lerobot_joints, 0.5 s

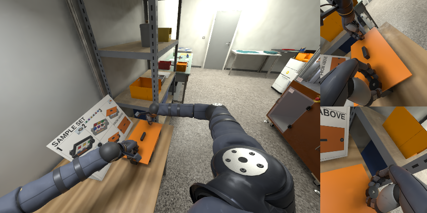R joints 61 59 -75 92 41 -61 65, 606 -373 72, 0 0 -100, 93 -36 0, 23, tips 14 28 124, 24 64 125, 6 67 126, -10 43 56, -22 42 51. L joints 70 8 -93 95 46 -57 42, 454 -150 73, 0 0 -100, -58 81 1, 22, tips 18 -30 124, 23 -67 125, 5 -68 125, -10 -42 56, -22 -42 51. Torso joints 761. Base. Head -41 36. Camera 117 -56 638, 61 -53 -59, -65 -76 0
{"right_j1.pos": 60.7, "right_j2.pos": 58.9, "right_j3.pos": -75.0, "right_j4.pos": 92.3, "right_j5.pos": 41.0, "right_j6.pos": -61.0, "right_j7.pos": 65.4, "right_grip.pos": 24, "right_thumb_x.pos": 14.3, "right_thumb_y.pos": 27.6, "right_thumb_z.pos": 124.1, "right_index_x.pos": 23.9, "right_index_y.pos": 63.8, "right_index_z.pos": 125.0, "right_middle_x.pos": 5.9, "right_middle_y.pos": 67.0, "right_middle_z.pos": 125.8, "right_ring_x.pos": -10.3, "right_ring_y.pos": 42.9, "right_ring_z.pos": 55.8, "right_little_x.pos": -22.0, "right_little_y.pos": 41.6, "right_little_z.pos": 50.6, "left_j1.pos": 69.8, "left_j2.pos": 7.9, "left_j3.pos": -93.1, "left_j4.pos": 95.3, "left_j5.pos": 45.7, "left_j6.pos": -56.9, "left_j7.pos": 42.0, "left_grip.pos": 23, "left_thumb_x.pos": 17.6, "left_thumb_y.pos": -30.3, "left_thumb_z.pos": 123.8, "left_index_x.pos": 23.5, "left_index_y.pos": -66.9, "left_index_z.pos": 125.0, "left_middle_x.pos": 4.9, "left_middle_y.pos": -68.2, "left_middle_z.pos": 124.5, "left_ring_x.pos": -9.8, "left_ring_y.pos": -41.9, "left_ring_z.pos": 56.1, "left_little_x.pos": -21.9, "left_little_y.pos": -41.6, "left_little_z.pos": 50.9, "t1.pos": 760.8, "forward.pos": 0.0, "left.pos": 0.0, "turn_left.pos": 0.0, "pan.pos": -40.5, "tilt.pos": 36.1}

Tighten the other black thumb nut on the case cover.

{"right_j1.pos": 60.7, "right_j2.pos": 58.6, "right_j3.pos": -74.8, "right_j4.pos": 92.6, "right_j5.pos": 40.2, "right_j6.pos": -62.7, "right_j7.pos": 67.5, "right_grip.pos": 8, "right_thumb_x.pos": 17.8, "right_thumb_y.pos": 51.4, "right_thumb_z.pos": 116.1, "right_index_x.pos": 21.9, "right_index_y.pos": 52.9, "right_index_z.pos": 121.2, "right_middle_x.pos": 5.4, "right_middle_y.pos": 51.9, "right_middle_z.pos": 119.7, "right_ring_x.pos": -10.4, "right_ring_y.pos": 43.4, "right_ring_z.pos": 55.8, "right_little_x.pos": -21.6, "right_little_y.pos": 41.6, "right_little_z.pos": 50.6, "left_j1.pos": 69.9, "left_j2.pos": 8.1, "left_j3.pos": -93.0, "left_j4.pos": 95.1, "left_j5.pos": 46.9, "left_j6.pos": -55.9, "left_j7.pos": 40.4, "left_grip.pos": 8, "left_thumb_x.pos": 14.5, "left_thumb_y.pos": -59.3, "left_thumb_z.pos": 111.8, "left_index_x.pos": 21.5, "left_index_y.pos": -51.8, "left_index_z.pos": 121.0, "left_middle_x.pos": 5.3, "left_middle_y.pos": -54.4, "left_middle_z.pos": 119.5, "left_ring_x.pos": -9.8, "left_ring_y.pos": -42.9, "left_ring_z.pos": 56.1, "left_little_x.pos": -21.4, "left_little_y.pos": -41.3, "left_little_z.pos": 51.7, "t1.pos": 760.9, "forward.pos": 0.0, "left.pos": 0.0, "turn_left.pos": 0.0, "pan.pos": -40.5, "tilt.pos": 36.1}
